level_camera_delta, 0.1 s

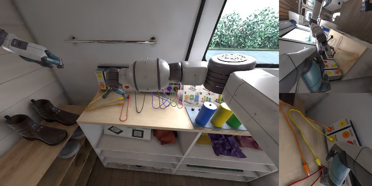R -119 413 557, 40 87 29, -61 2 79, 14, tips 24 34 133, 26 82 136, 9 54 93. L -438 173 481, 5 76 64, -100 0 8, 13, tips 24 -35 133, 26 -82 135, 9 -54 93. Base. Head 0 35. Camera 453, 0 58 81, 100 0 0

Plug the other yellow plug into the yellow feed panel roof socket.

R487507504500503501501t500500501i500500500m500500500 L501500500500500500501t501500500i500501500m500500500 B500500500
